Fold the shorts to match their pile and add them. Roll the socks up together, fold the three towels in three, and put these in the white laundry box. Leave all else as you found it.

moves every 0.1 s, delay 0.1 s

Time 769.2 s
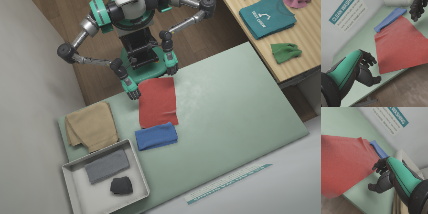C573 R455776360507599486559485421046t513516625i522578625m503578625r487577622l472579609e354744410 L507771395501600495470505595044t515483624i521424625m504424625r487423621l472421609e565729477

R498501534499497497500t501500500m501500500
R498502533499497497500i499500500
R499503531499497498500
R499502520500498499500
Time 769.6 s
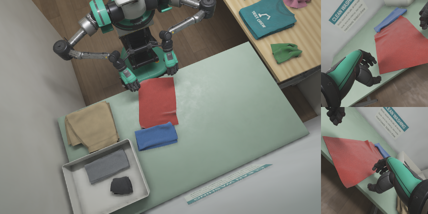C573 R453777374511598485562481424047t514516625i521577625m504578625r487577622l472579609e348743416 L507771395501600495470505595044t515483624i521424625m504424625r487423621l472421609e565729477

hold
hold
hold
hold
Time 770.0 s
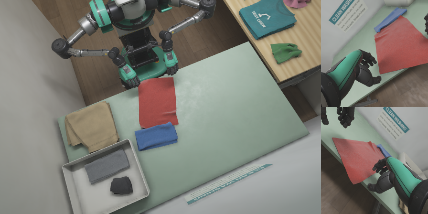C573 R453777379513598485563480425047t514516625i521578625m504578625r487577622l472579609e346743417 L507771395501600495470505595044t515483624i521424625m504424625r487423621l472421609e565729477

R508502504499504499500t501497500i500503500m500503500r500504500l500504500e509501492 L503504496504505497500
R516504507498508499500t501492500i500508500m500508500r500509500l500509500 L506508492508510495500
R519507508497510498500t500490500i500510500m500510500r500510500l501507500 L508511490510512493500
R518509507497511498500i500507500m500507500 L508512490509512493500
